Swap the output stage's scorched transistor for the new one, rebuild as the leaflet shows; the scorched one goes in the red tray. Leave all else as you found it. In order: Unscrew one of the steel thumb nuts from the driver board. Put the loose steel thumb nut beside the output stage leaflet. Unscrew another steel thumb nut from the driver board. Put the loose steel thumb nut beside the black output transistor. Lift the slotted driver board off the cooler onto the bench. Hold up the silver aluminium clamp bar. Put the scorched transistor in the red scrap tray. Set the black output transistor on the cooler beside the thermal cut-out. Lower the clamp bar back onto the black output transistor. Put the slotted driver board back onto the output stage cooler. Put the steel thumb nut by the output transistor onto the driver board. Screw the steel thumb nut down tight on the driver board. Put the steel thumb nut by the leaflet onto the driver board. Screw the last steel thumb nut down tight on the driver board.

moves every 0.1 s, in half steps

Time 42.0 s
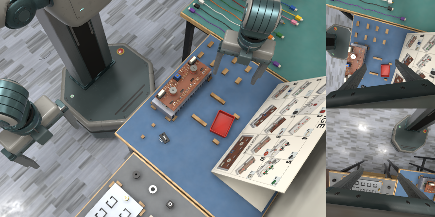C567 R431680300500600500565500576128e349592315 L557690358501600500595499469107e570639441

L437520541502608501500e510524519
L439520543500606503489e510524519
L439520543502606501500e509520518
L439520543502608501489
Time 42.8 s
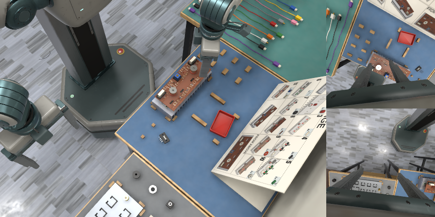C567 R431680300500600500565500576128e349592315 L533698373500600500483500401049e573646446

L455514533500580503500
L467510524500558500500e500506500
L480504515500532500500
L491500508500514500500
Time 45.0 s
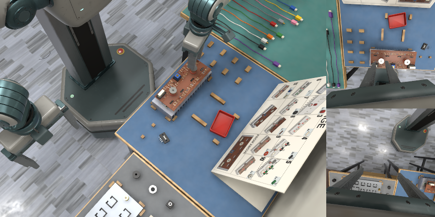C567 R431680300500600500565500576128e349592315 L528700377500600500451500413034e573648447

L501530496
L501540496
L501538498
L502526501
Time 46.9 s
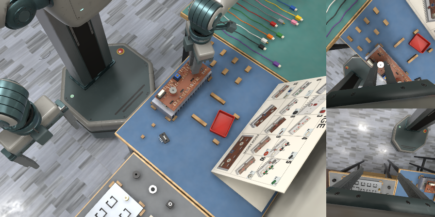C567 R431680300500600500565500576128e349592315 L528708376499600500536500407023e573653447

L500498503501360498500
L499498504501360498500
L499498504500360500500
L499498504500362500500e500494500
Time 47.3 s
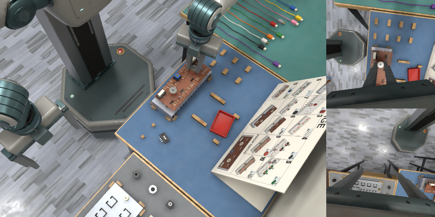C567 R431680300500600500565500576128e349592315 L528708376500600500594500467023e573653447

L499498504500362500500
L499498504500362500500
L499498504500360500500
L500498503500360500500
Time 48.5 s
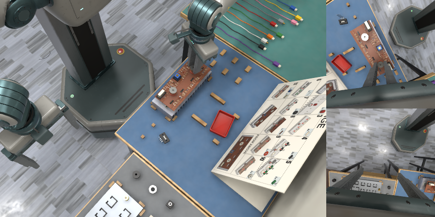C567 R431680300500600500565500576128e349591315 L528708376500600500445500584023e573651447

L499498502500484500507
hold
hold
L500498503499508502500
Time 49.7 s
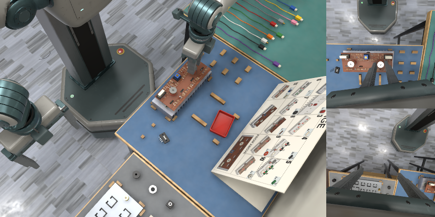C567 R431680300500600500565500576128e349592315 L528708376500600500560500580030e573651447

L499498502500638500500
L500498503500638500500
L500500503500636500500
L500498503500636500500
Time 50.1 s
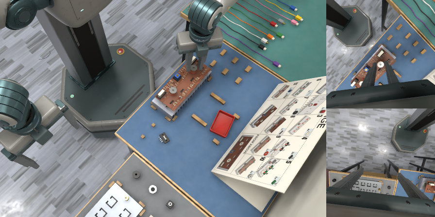C567 R431680300500600500565500576128e349592315 L528707376500600501600500507030e573652447

L499498502499636502500e500498500
L499498502499636502500
L500498503497636500500
L499500504498636499500
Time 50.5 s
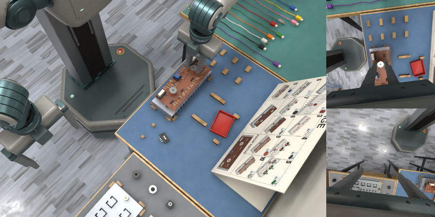C567 R431680300500600500565500576128e349592315 L528707376499600500572501430030e573652447

L500498503498638499500
L500498503500638500500
L500498503500636500500
L499498502500636500500
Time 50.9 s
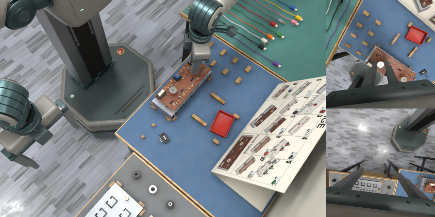C567 R431680300500600500565500576128e349592315 L528707376500600501495501400030e573653447

L499498502497636500500e498500499
L500498503499636502500
L500500503499636502500
L500502503500636500500
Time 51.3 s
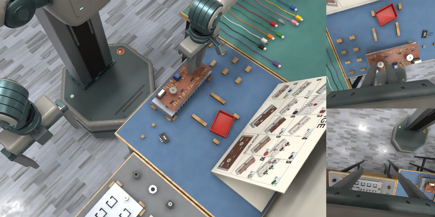C567 R431680300500600500565500576128e350591315 L528707376499600500422500438030e573653447

L500500503498638499500
L500500503498638499500
L499502504499634502500
L500502503500600500500
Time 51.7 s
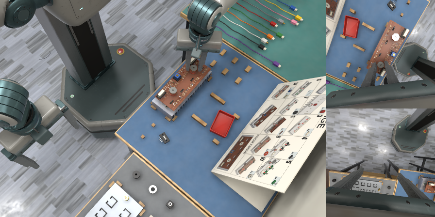C567 R431680300500600500565500576128e349591315 L528708376500600500402500518030e573654447

L500500503500556500470
L499498502500522500500
hold
hold
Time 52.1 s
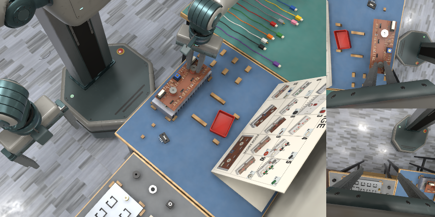C567 R431680300500600500565500576128e349591315 L528708376500600500409500542023e573655447

hold
hold
L499498502500452500500
L499498502500406500500
L499498502500372500500
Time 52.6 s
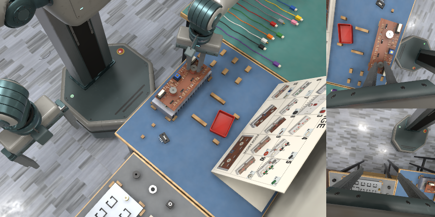C567 R431680300500600500565500576128e349591315 L528708376500600501402500518023e573655447

L499498502500366500500
L499498502500364500500
L499498502498364499500
L499498502498364499500e500498500
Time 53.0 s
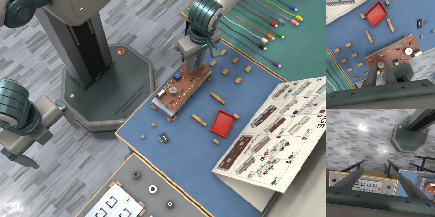C567 R431680300500600500565500576128e349591315 L528708376499600501415500447023e573655447

L499498502500362500500
L499498502500362500500
L499498502500364500500
L499498502500364500500
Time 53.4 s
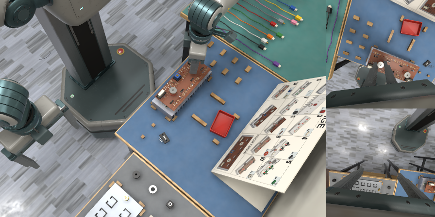C567 R431680300500600500565500576128e349591315 L528708376500600500494500400023e573655447

L499498502500364500500
L499498502500362500500e498498496
L499498502500362500500
L499498502500364500500
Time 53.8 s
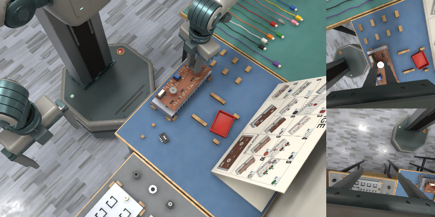C567 R431680300500600500565500576128e349591315 L528708376500600500571500430023e573655447

L499498502500364500500
L499498502500364500500
L499498502500362500500
L499498502500364500500e502484501
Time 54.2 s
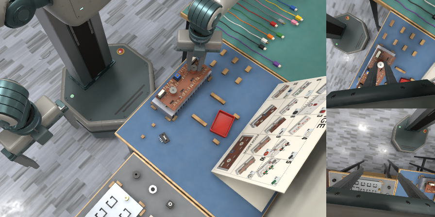C567 R431680300500600500565500576128e349591315 L528708376500600500600500507023e573656446

L499498502500364500500e505466507
L499498502500364500500
L499498502500362500500e503480505
L499498502500362500500
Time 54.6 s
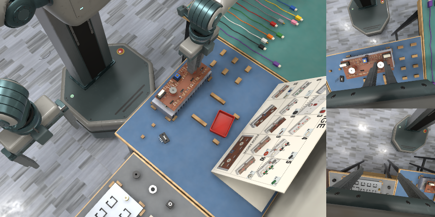C567 R431680300500600500565500576128e349591315 L528708376500600500561500579023e573651447

L499498502500362500500
L499498502500364500500
L499498502500364500500
L500498503500366500500
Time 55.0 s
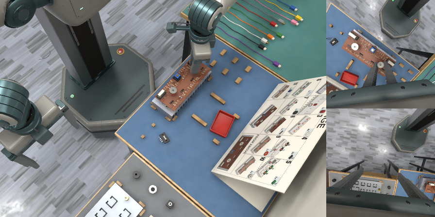C567 R431680300500600500565500576128e349591315 L528708376500600500491500600023e573650447

L500498503500398500500
L499498502500442500515
L499498502500478500507
L500498503500498500500
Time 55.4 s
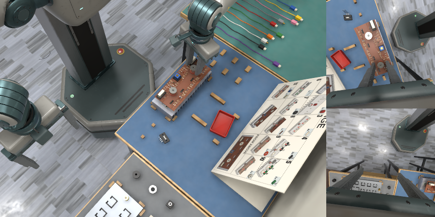C567 R431680300500600500565500576128e349591315 L528708376500600500439500579033e573650447

L500496503500538500500e502492501
L500494503500584500500
L500494503500620500500
L500496503500632500500
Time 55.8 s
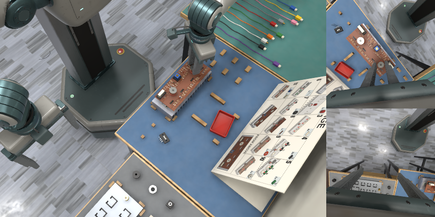C567 R431680300500600500565500576128e349591315 L528707376500600500466500594030e573649447

L500498503500636500500
L500500503500636500500
L499498504500638500500
L499498504500636500500e500500500
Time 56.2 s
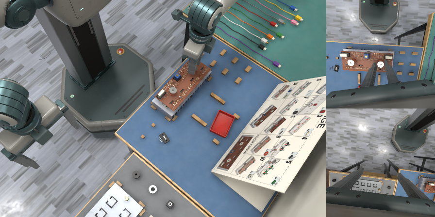C567 R431680300500600500565500576128e349591315 L528707376500600500557500582030e573651447

L499498502500636500500
L500500503500636500500
L500500503499638502500
L500498503499638502500
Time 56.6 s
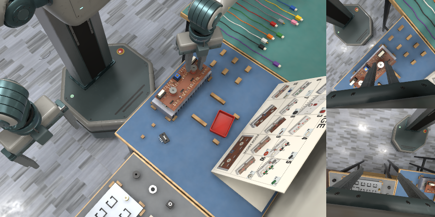C567 R431680300500600500565500576128e350591315 L528707376499600501599500512030e573651447

L500498503498636499500
L500498503498636499500
L499498502498636499500e498500496
L499498502500636500500
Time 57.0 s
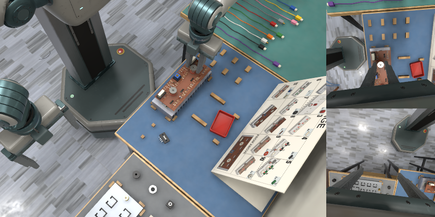C567 R431680300500600500565500576128e349591315 L528707376500600500581500442030e573652447

L500498503500636500500
L500498503500636500500
L500500503500638500500
L500500503499638502500e500496500
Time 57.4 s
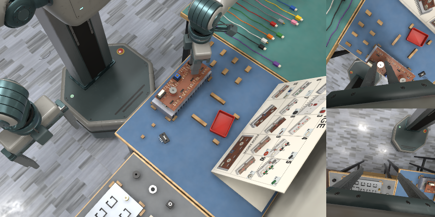C567 R431680300500600500565500576128e349591315 L528707376500600501510501401030e573652447

L499498502499636502500
L500498503497636500500
L500498503498636499500
L500500503498636499500
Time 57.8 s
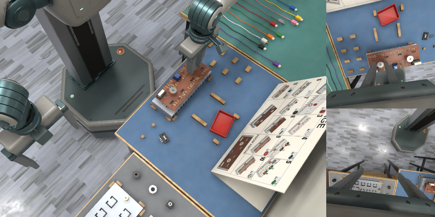C567 R431680300500600500565500576128e349591315 L528707376500600500424500434030e573652447

L500500503500636500500
L499500502500638500500
L499502502499638502500
L499502502499610502500
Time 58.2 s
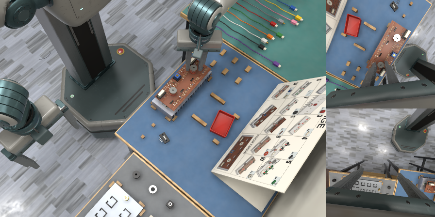C567 R431680300500600500565500576128e349591315 L528708376500600500400500503030e573653447

L499502504500564500469
L499500504500526500500
hold
hold
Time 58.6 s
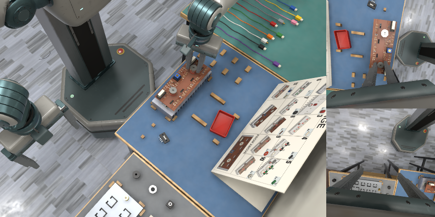C567 R431680300500600500565500576128e349591315 L528708376500600500409500541023e573654447

hold
hold
L500498503500452500500e500494500
L500498503500406500500
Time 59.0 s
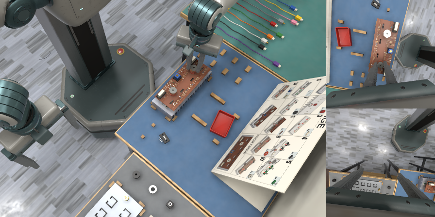C567 R431680300500600500565500576128e349591315 L528708376500600500404500527022e573653447

L500498503500374500500
L500498503500366500500
L500498503500364500500
L500498503500362500500e500496500
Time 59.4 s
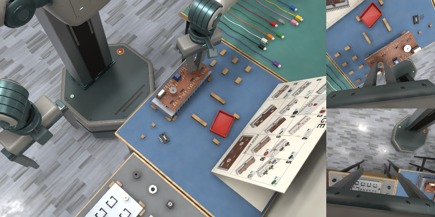C567 R431680300500600500565500576128e349591315 L528708376500600500415500447022e573653447

L500498503500362500500
L500498503500364500500
L500498503500364500500
L500498503501364498500
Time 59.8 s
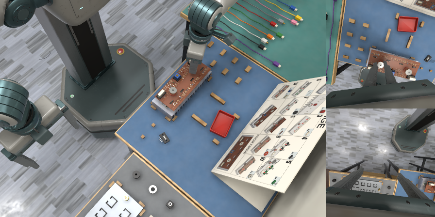C567 R431680300500600500565500576128e350591315 L528708376500600500473500404022e573653448

L500498503501362498500e500496497
L499498502500362500500
L499498502500364500500
L499498502500364500500
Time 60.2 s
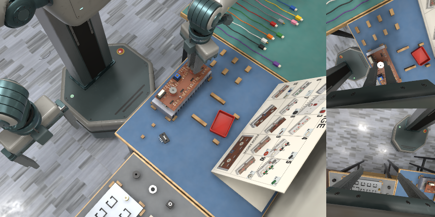C567 R431680300500600500565500576128e349591315 L528708376500600500563500422022e573652447

L500498503500364500500
L500498503500364500500e500498500
L500498503500364500500
L500498503500362500500
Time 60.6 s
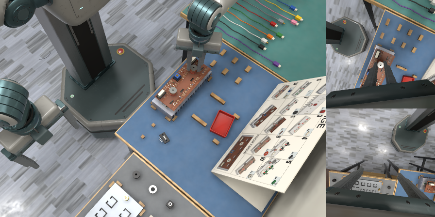C567 R431680300500600500565500576128e350591315 L528708376500600500600500496022e573652447

L499498502500362500500e502496501
L499498502500362500500
L499498502500364500500
L499498502500364500500
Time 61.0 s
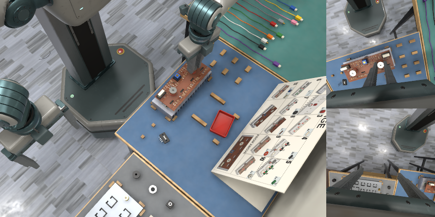C567 R431680300500600500565500576128e349591315 L528708376500600500569500572022e573651447

L500498503500364500500
L500498503500364500500
L500498503500364500500e500496500
L500498503500362500500
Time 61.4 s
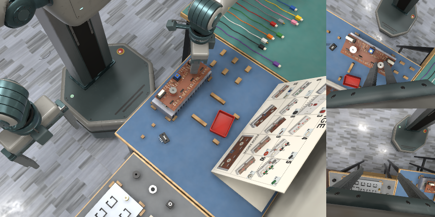C567 R431680300500600500565500576128e349591315 L528708376500600500492500600022e573651447

L500498503500364500500
L500498503500398500500
L499498502500444500515
L499498502500480500508
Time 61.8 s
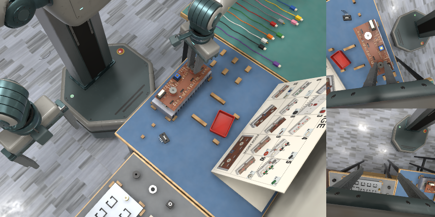C567 R431680300500600500565500576128e349591315 L528708376500600500440500580022e573651447

L499498502500494500500
hold
hold
hold
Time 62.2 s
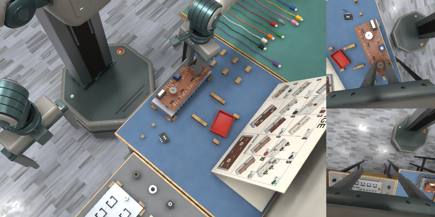C567 R431680300500600500565500576128e349591315 L528708376500600500439500579030e573651447

L500498503500504500500
L500496503500538500500
L500494503500584500500
L500494503500620500500
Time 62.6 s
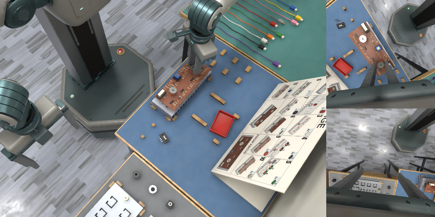C567 R431680300500600500565500576128e349591315 L528708376500600500466500594030e573651447

L500496503500634500500e500500500
L500498503500636500500
L500498503500636500500
L499500504500636500500
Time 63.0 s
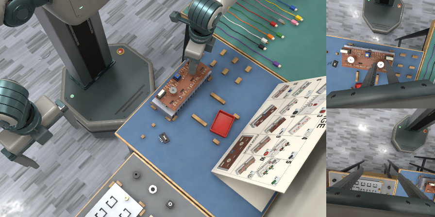C567 R431680300500600500565500576128e350590314 L528707376500600500548500588030e573651447

L499498504499636502500
L499498504500636500500
L500498503500636500500
L499500502500636500500
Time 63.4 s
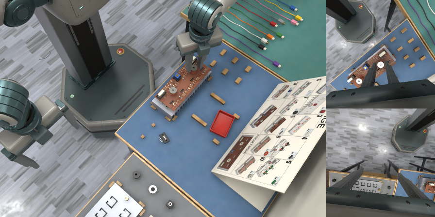C567 R431680300500600500565500576128e350590315 L528707376500600500597500523030e573652447

L499500502500636500500e502500501
L499498502500638500500
L500498503500638500500
L500498503500636500500
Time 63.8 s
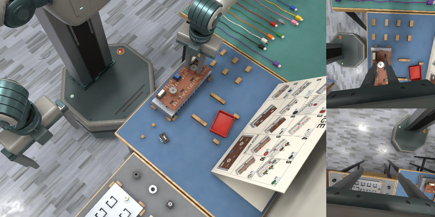C567 R431680300500600500565500576128e349591315 L528707376500600501581501442030e573652447

L500498503499636502500
L500498503497636500500
L500498503497636500500
L500498503498636499500e500500500
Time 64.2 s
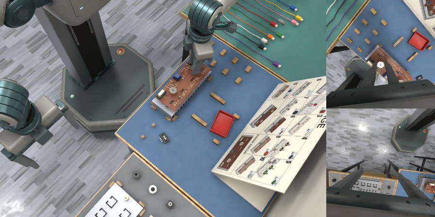C567 R431680300500600500565500576128e350591315 L528707376500600500521500402030e573653447

L499498502500638500500
L499498502500638500500
L499500502500636500500
L500500503499636502500
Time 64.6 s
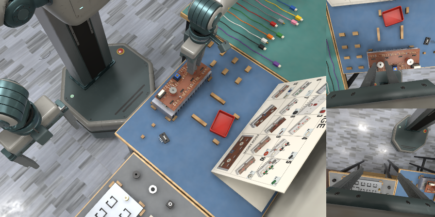C567 R431680300500600500565500576128e350590315 L528707376500600501432500427030e573653447

L500500503499636502500
L500500503499636502500e500500500
L500500503498636499500
L500500503498638499500
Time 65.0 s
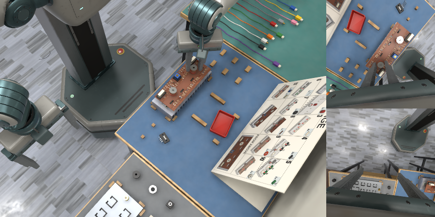C567 R431680300500600500565500576128e349591315 L528708376500600500400500503030e573653447

L499500504500610500500
L499500504500566500469
L499500502
hold
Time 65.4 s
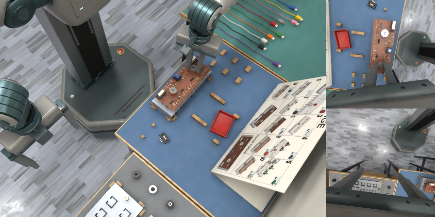C567 R431680300500600500565500576128e349591315 L528708376500600500409500541023e573653447

hold
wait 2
L499500502499454502500
L499500502499406502500
L499500502500372500500e500498500
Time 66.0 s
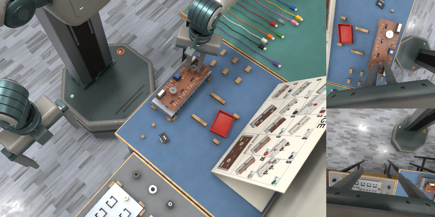C567 R431680300500600500565500576128e349591315 L528708376500600500402500518023e573654447

L499500502500364500500
L499500502500364500500
L499500502500364500500
L500500503500364500500
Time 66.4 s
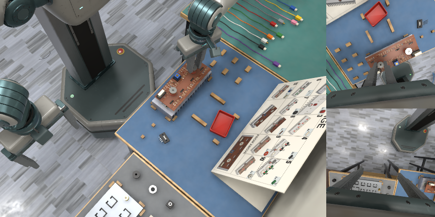C567 R431680300500600500565500576128e350590315 L528708376500600500421500439023e573653447

L500500503500362500500e500498500
L500500503500362500500
L500500503500364500500
L500500503500364500500
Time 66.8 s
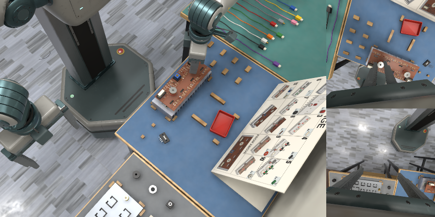C567 R431680300500600500565500576128e349591315 L528708376499600500494500400023e573653447

L500500503501364498500
L500500503501362498500e500494497
L500500503501364498500
L500500503500364500500
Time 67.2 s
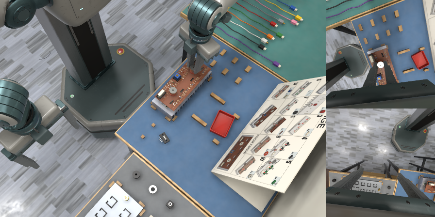C567 R431680300500600500565500576128e349592315 L528708376500600500563500422023e573652447

L500500503500364500500
L500500503500362500500
L500500503500362500500
L500500503500364500500
